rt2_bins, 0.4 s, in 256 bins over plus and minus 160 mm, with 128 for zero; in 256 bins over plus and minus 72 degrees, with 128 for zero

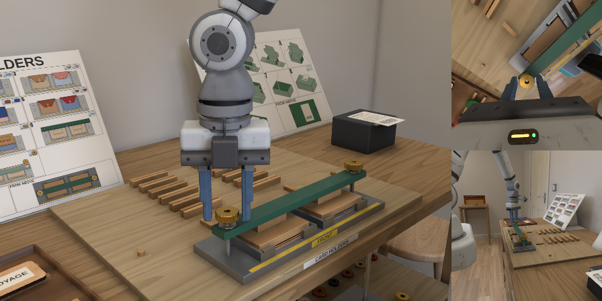R 441 216 916, 0 0 -100, -80 -60 0, 40. Base. Camera 101 644 1191, 59 -74 -33, -79 -62 -2

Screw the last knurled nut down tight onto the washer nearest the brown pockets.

0 128 128 128 128 128 220 162 128 128 128
